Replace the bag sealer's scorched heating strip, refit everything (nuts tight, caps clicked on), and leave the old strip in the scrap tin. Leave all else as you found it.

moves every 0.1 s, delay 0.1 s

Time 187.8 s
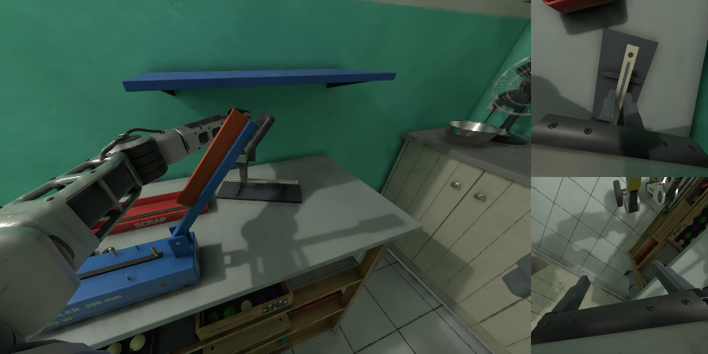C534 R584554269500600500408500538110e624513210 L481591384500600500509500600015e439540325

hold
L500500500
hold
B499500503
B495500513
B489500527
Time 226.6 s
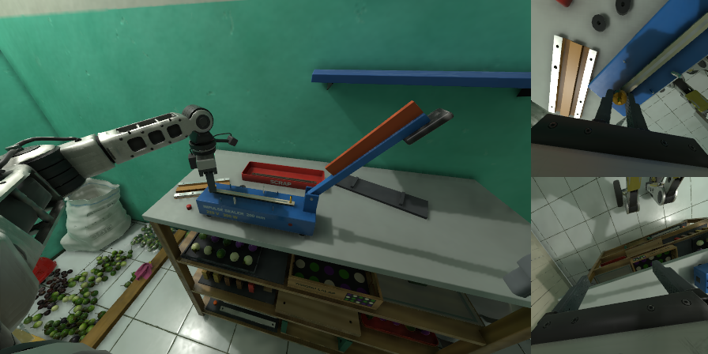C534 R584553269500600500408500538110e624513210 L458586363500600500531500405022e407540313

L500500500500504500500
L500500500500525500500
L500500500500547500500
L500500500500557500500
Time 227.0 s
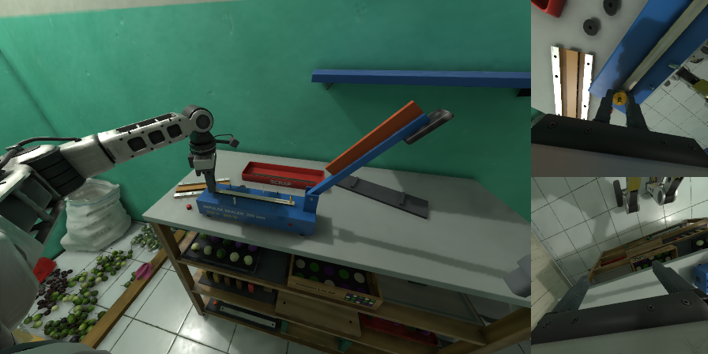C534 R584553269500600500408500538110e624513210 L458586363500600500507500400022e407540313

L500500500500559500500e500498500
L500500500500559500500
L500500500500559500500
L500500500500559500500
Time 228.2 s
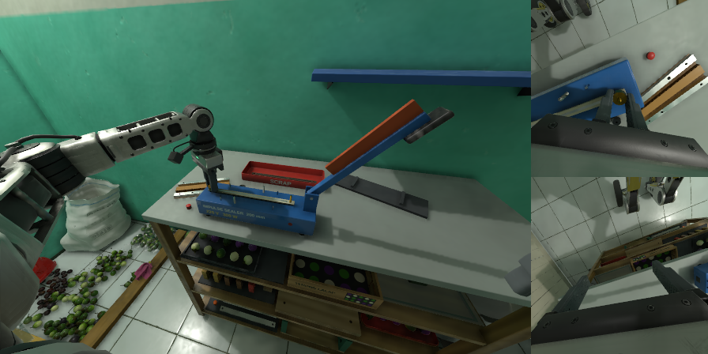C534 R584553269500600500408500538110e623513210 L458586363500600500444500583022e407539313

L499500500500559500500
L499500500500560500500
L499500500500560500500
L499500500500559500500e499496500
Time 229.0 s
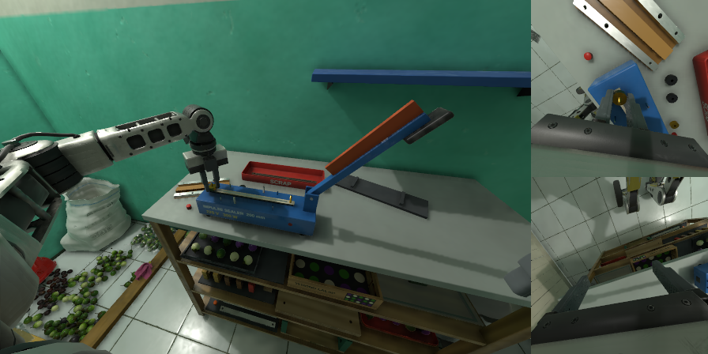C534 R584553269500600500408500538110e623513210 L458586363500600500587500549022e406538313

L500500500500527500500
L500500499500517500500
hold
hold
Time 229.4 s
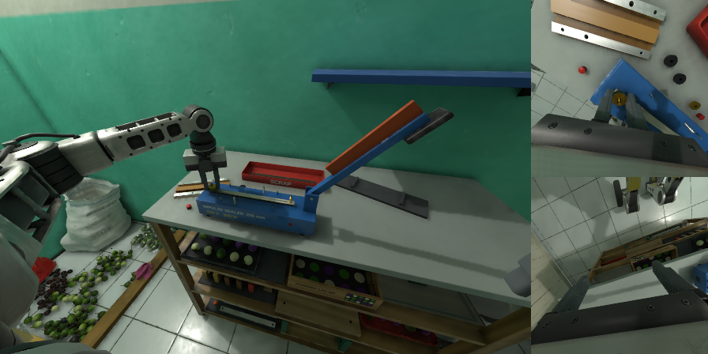C534 R584553269500600500408500538110e623513210 L458586363500600500598500520024e406538313

L500500499500501501510
hold
hold
L500500501500500500500
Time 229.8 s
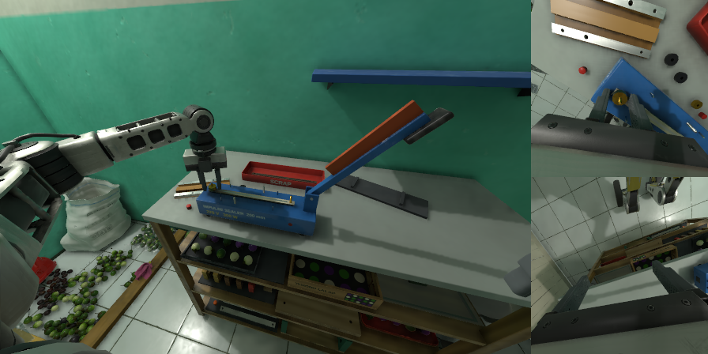C534 R584553269500600500408500538110e624513210 L458586363499600501598500519034e407538313

L500498501
L500490500500501500500
L501480500500502500500
L506473500500504500500
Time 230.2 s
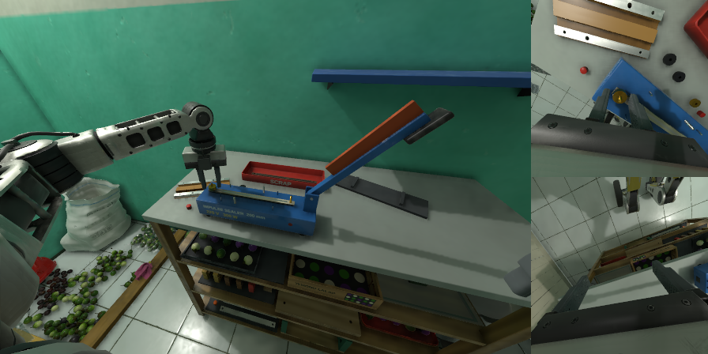C534 R584553269500600500408500538110e624513210 L458583363499600501598501518034e407537313

L513469501500505500503
L528471504500505500500e522487514
L542477506500506500500
L550493506500507500500
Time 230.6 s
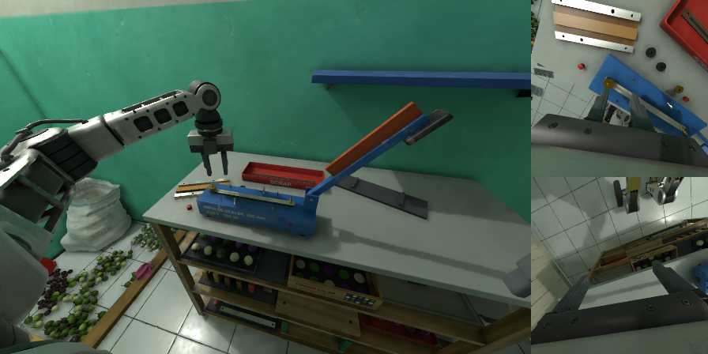C534 R584554269500600500408500538110e624514210 L467572364500600501599500511037e412535316

L551510506500507500500
L550523506500507500500
L548529506500507500500
L546532506500507500500
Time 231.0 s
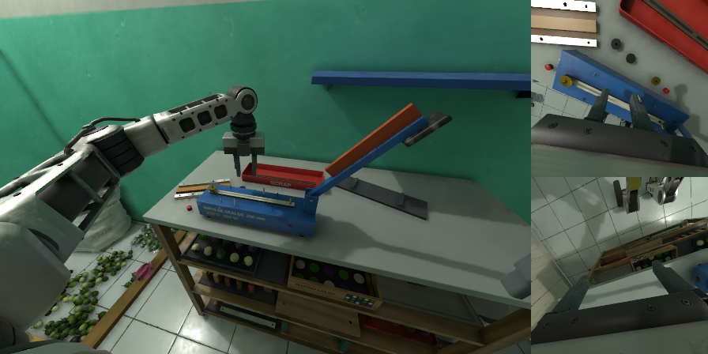C534 R584554269500600500408500538110e624513209 L488577367499600500600501500037e429535324

L545532506500507499500
L544533506501507499500
L540533505501507500500
L527529503500505500500e528507499
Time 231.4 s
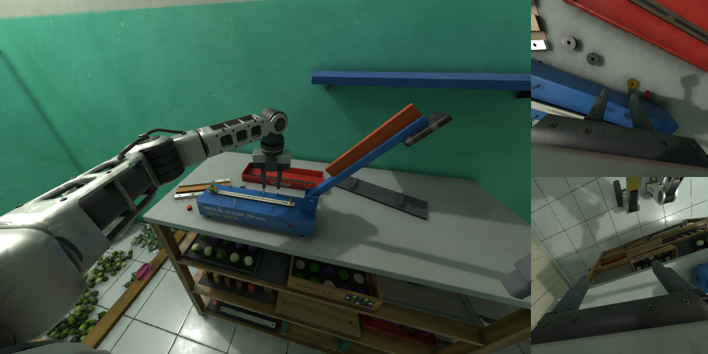C534 R584554269500600500408500538110e624513209 L507591369500600500599500490037e447540326

L512523502500504500500e514506499
L503512502
hold
L500500500
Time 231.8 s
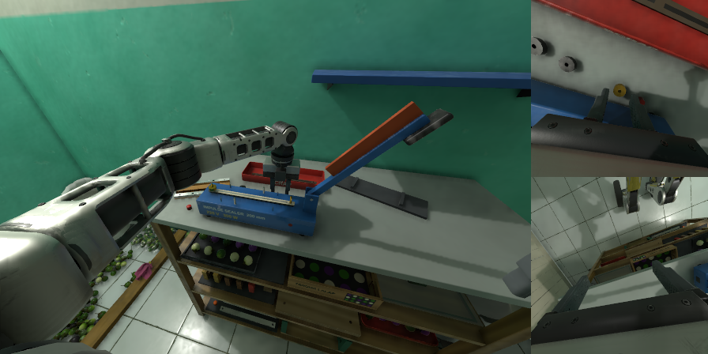C534 R584554269500600500408500538110e624513210 L513598370499600500599501485037e456543326

hold
hold
hold
L500503500
L500507501500500499500
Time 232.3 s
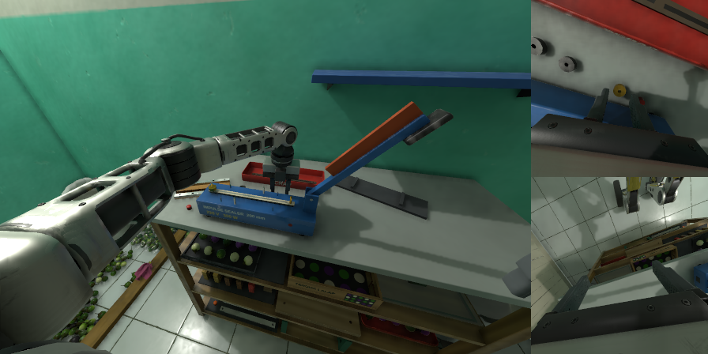C534 R584554269500600500408500538110e624513210 L513598370500600500599500485037e456543326

L500513501
L500516500
L500513500
L500508500
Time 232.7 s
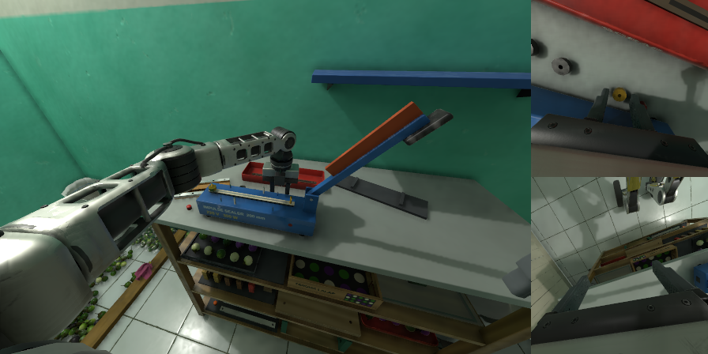C534 R584554269500600500408500538110e624513210 L513603370500600500599500485037e456545325

hold
hold
hold
L500500500500500500463
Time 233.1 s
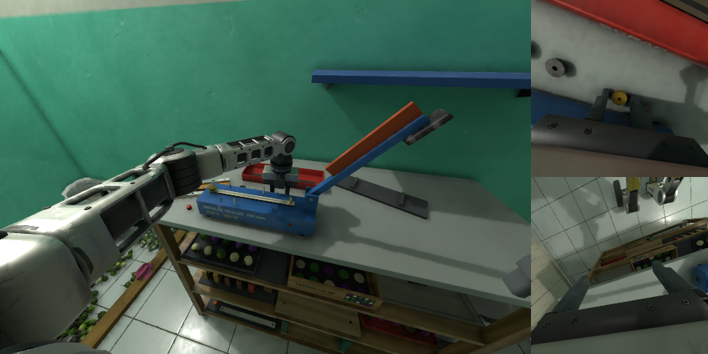C534 R584554269500600500408500538110e624513210 L513605370500600500599500485037e456546325

hold
hold
hold
L500495500500493500500
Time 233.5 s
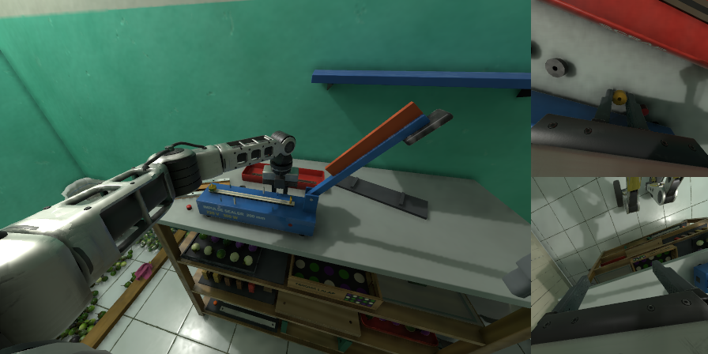C534 R584554269500600500408500538110e624513210 L513605370500600500599500485023e456546325

L500487500500482500500
L500480501500473500500
L500477500500469500500
L500474500500465500500
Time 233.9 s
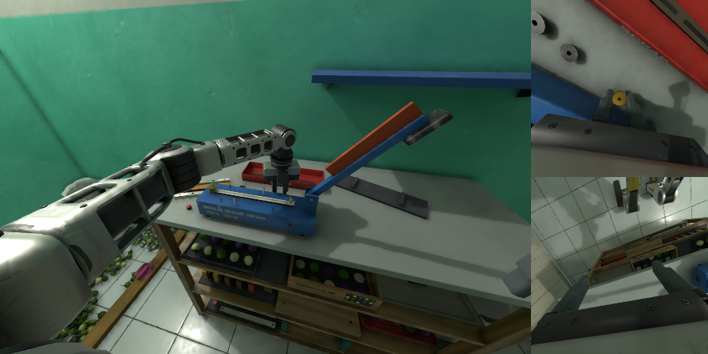C534 R584554269500600500408500538110e624513210 L513599370500600500599500514023e455545325

L500472499500462500500e499485502
L501469495500457500500
L503466489500450500500
L505467482500445500500
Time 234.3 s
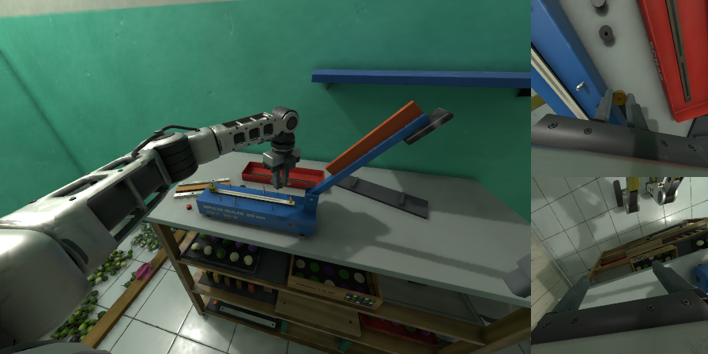C534 R584553269500600500408500538110e624513210 L513586368500600501574499567023e454539326

L506471475499444500500
L508478469499445500500e494494500
L509484466499446500500e495495500
L508492468499449501500
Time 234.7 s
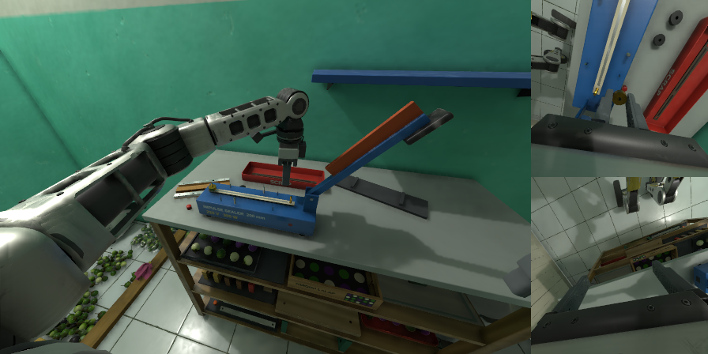C534 R584553269500600500408500538110e624513210 L516575357500600501502499600023e452535326

L507501474499456500500
L505509483500463500500
L502514493500470500500
L500514498500479500500
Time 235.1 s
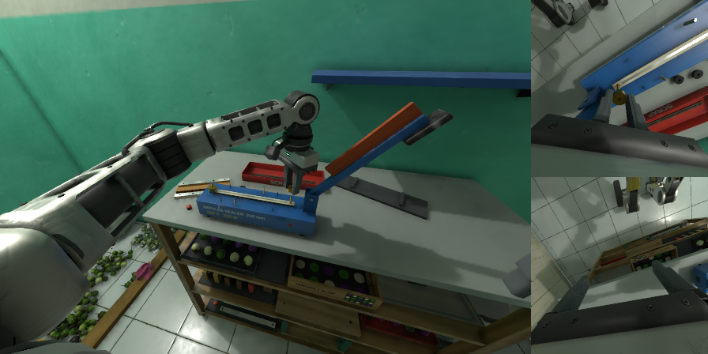C534 R584554269500600500408500538110e624513210 L518576347499600500444499583023e452537326

L500508500500490500500
hold
hold
L500503500500500499500
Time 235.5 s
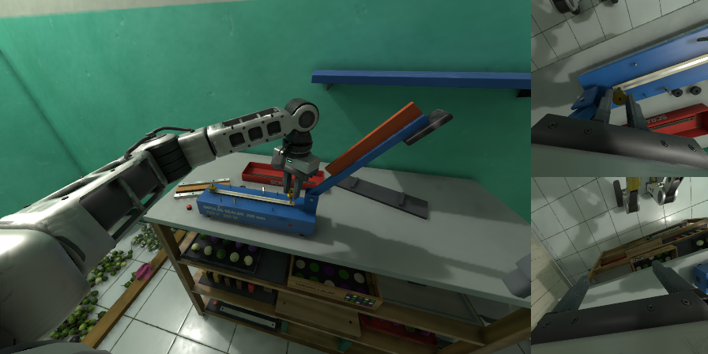C534 R584554269500600500408500538110e624513210 L518579347499600500433499574023e451540326

L500507499499500499500
L500511499
L501512500
L500511500
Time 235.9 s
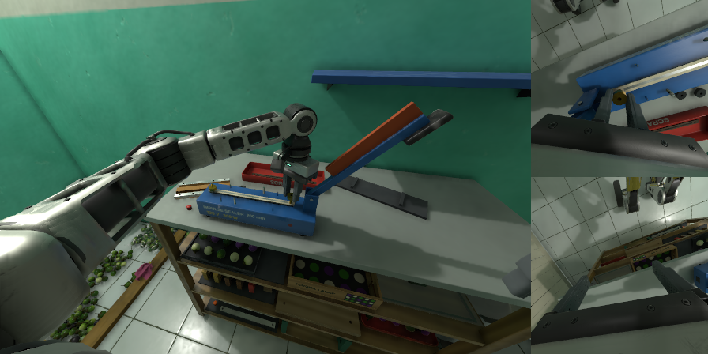C534 R584554269500600500408500538110e624513210 L519583347500600499433501574023e451541326

L500508500
hold
hold
hold
L500501500500524499500
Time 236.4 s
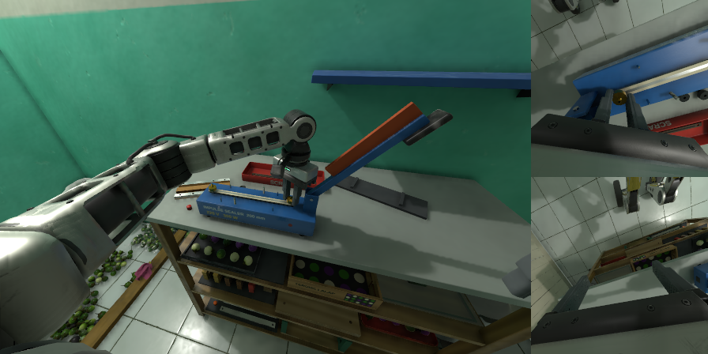C534 R584554269500600500408500538110e624513210 L518585347500600499433500574023e451543326

L500501500500547499500e498494501
L500501500500556500500
L500501500500557500500
L500501500500558500500
